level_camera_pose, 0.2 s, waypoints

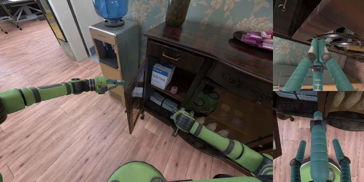R 271 611 326, 28 78 55, 95 -31 -4, 70. L -78 424 430, 93 21 32, 17 53 -83, 2. Camera 1300, 0 75 66, 100 0 0
R568653331528578555595469496070 L480606357593521532517553417002

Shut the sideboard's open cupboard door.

R568653328528579555595469495070 L480606357593521532517553417000
